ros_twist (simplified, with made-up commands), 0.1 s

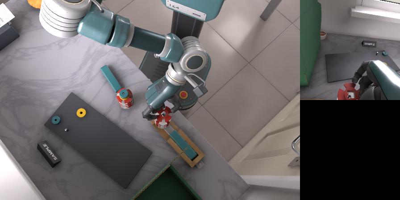R 436 84 136, 30 30 -91, 68 -73 -1, 30, tips 16 16 108, 16 77 108, 7 45 63, -10 42 56, -22 42 51. Camera 609 119 981, -23 -11 -97, -40 92 -1

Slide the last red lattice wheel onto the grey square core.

twist: {linear: {x: -0.001, y: -0.002, z: -0.051}, angular: {x: 0.00, y: 0.00, z: 0.00}}
gripper: {position: 0.014}
thumb: {thumb_x: 0.000, thumb_y: 0.000, thumb_z: 0.000}
index: {index_x: 0.000, index_y: 0.000, index_z: 0.000}
middle: {middle_x: 0.000, middle_y: 0.000, middle_z: 0.000}
ring: {ring_x: 0.000, ring_y: 0.000, ring_z: 0.000}
little: {little_x: 0.000, little_y: 0.000, little_z: 0.000}
